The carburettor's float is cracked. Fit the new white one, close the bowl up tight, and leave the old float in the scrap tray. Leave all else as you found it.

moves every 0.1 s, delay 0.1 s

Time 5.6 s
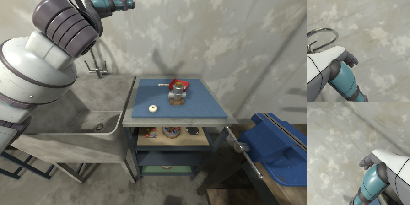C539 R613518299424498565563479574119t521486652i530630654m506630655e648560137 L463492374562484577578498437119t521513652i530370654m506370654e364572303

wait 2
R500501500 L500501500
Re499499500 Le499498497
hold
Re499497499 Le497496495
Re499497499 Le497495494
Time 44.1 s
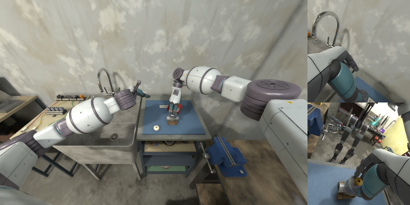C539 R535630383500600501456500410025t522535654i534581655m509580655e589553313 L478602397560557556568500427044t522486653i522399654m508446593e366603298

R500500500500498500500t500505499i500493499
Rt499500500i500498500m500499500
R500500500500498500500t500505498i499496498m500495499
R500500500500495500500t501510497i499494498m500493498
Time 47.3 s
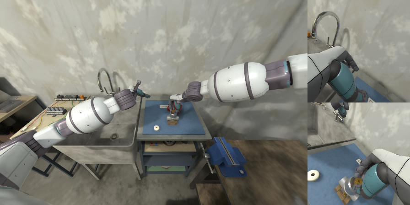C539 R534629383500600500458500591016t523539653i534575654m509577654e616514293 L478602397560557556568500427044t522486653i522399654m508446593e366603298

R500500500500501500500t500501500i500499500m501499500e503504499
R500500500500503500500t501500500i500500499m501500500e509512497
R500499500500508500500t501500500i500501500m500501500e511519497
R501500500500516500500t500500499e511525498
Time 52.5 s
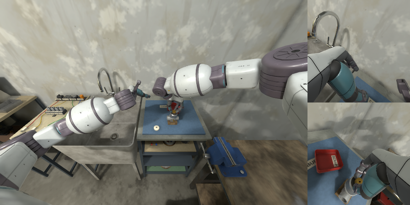C539 R534629384501600500594499534016t523540652i533574654m509579654e590527312 L478602397560557556568499427044t522486653i522399654m508446593e366603298

R501500499501448501500e542485475
R501500500501448501500
R501500500500447502500
R502500500500448502500t498513496i499495498m500494498e536494474
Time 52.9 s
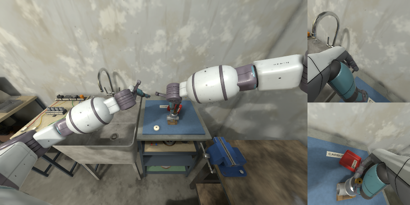C539 R534629384501600500543499590016t523540652i533574654m509579654e607521302 L478602398560557556568500427044t522486653i522399654m508446593e366603298

R502500501501455502500
R501500501501462502500
R501501501500467502500e503484493
R500500501500479502500
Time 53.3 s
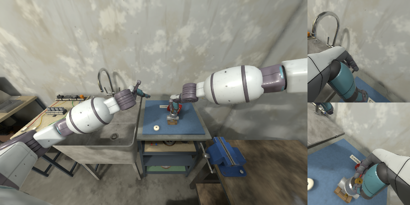C539 R534630383501600500470500595016t522540652i533574654m509579654e617516294 L478603398560557556568500427044t522486653i522399654m508446593e366603298

R500500502500492501500
hold
hold
R501500501500501501500t498510497i499496499m500495498e505506498
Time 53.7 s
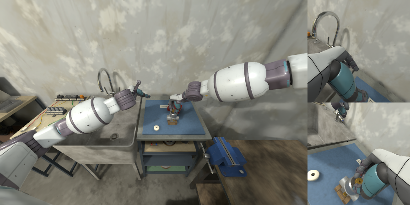C539 R534629383501600500458500591016t522540652i533574654m509579654e616514294 L478602397560557556568500427044t522486653i522399654m508446593e366603298

R500499500500502501500t499504499i500498499m500498499e508510497
R500499500500507500500t500499500i500501500m500501500e510517497
R500500500500513500500e510521498
R501500500500525500500t500499500i500501500e509529500
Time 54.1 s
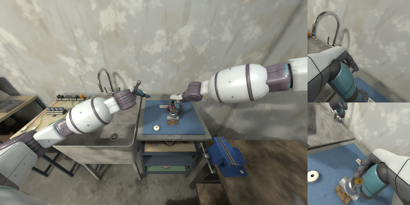C539 R534629383500600500462500593018t522539652i534575654m509580654e619518293 L478603397560557556568500427044t522486653i522399654m508446593e366603298

R500501500500536500500i500501500m500501500
R500500500500543500500t500498500i500502500m500502500
R499500501500548499500t501499500i500502500
R498501500500551499500
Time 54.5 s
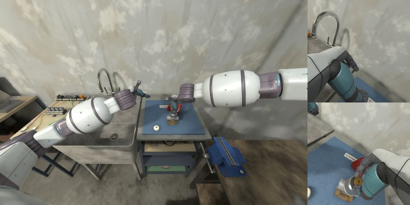C539 R534629384499600500520500598023t522536653i534578654m509582654e615529298 L478602398560557556568500427044t522486653i522399654m508446593e366603298

R497501500500552499500t501500499
R498500500499552498500e455508528
R499501500498552498500t500501499e451504527
R498500500499552498500
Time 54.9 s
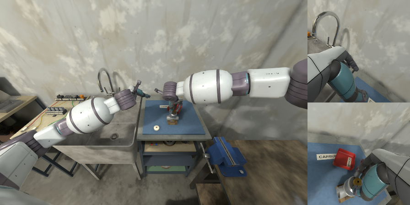C539 R534629384498600501577501564025t522535652i534579654m509582654e603533306 L478603397560557556569500427044t522486653i522399654m508446593e366603298

R498500500499552498500
R499501499498552499500
R500501500498552499500t501502500e465511513
R500501500498552499500e467505511
